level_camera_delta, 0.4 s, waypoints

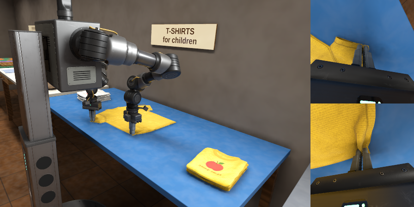R -108 529 1122, 0 100 1, 69 0 -72, 5. L -382 529 1285, 0 100 0, -97 0 23, 5. Base. Camera 544, 1 30 95, 100 -5 0

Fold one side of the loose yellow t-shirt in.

R500498502498500501501 L501494502500500500502 B500500500
